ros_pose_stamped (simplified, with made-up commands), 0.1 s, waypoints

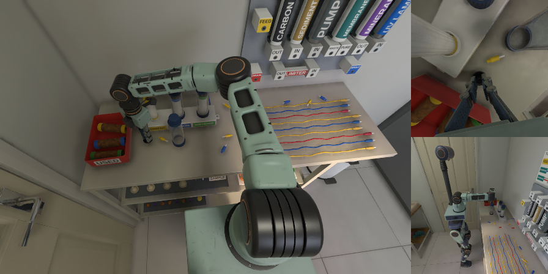R 480 325 40, 0 0 -100, -64 -77 0, 14. Base. Head -8 57. Camera -11 126 743, 54 -7 -84, -13 -99 0
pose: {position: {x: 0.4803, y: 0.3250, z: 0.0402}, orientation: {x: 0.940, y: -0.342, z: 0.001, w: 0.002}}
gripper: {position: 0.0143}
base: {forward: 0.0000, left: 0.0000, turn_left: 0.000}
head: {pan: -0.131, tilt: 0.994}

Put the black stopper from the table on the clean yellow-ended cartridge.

pose: {position: {x: 0.4881, y: 0.3214, z: 0.1029}, orientation: {x: 0.963, y: -0.271, z: 0.001, w: 0.001}}
gripper: {position: 0.0000}
base: {forward: -0.0002, left: 0.0000, turn_left: 0.000}
head: {pan: -0.128, tilt: 0.989}
